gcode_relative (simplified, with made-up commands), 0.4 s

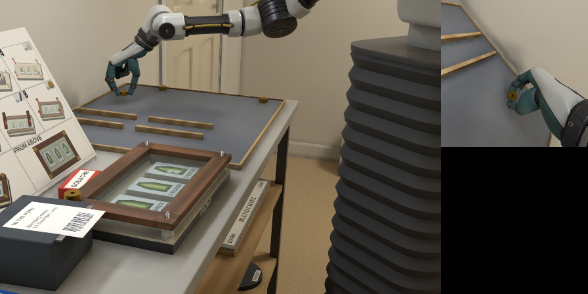R 453 -664 44, 1 -1 -100, 86 -51 1, 19, tips 16 29 124, 24 62 126, 6 63 125, -9 41 58, -21 40 53. Base. Camera 1058 696 434, -53 -77 -35, -83 56 3

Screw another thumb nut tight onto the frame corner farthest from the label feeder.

G91 G1 X6.7 Y21.9 Z48.4 A-0.2 B0.0 C6.6 S3.4
M100 (thumb) -0.7 1.2 -0.1
M100 (index) -0.3 -1.0 -1.0
M100 (ring) -0.9 0.7 -0.4
M100 (little) -0.4 1.0 -0.8
